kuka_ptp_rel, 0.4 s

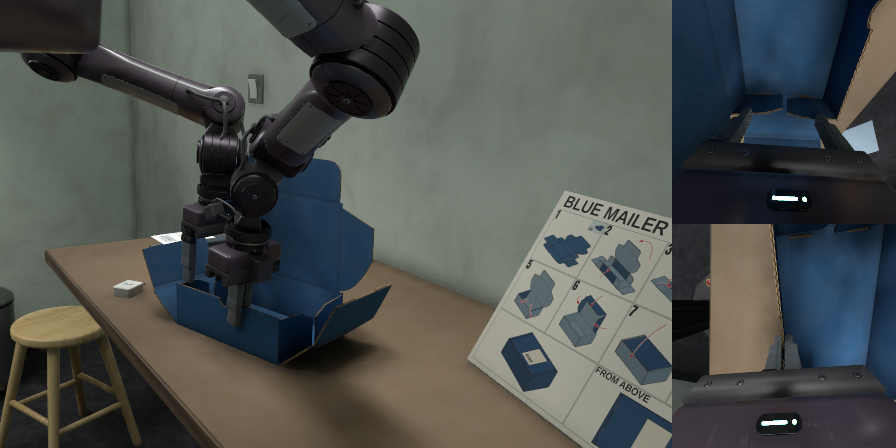R joints 52 19 -94 78 -57 -25 48, 389 -6 54, -1 16 -99, 100 4 0, 3. L joints 53 25 -82 71 -75 -33 42, 459 142 82, 0 11 -99, -100 -2 0, 92. Torso joints 937. Base. Camera -223 -714 427, 74 63 -23, 65 -76 4

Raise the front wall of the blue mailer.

R: PTP_REL {A1 -0.02, A2 -0.04, A3 0.04, A4 -0.06, A5 -0.05, A6 0.03, A7 -0.02}
R: GRIP(42.6)
L: GRIP(92.0)
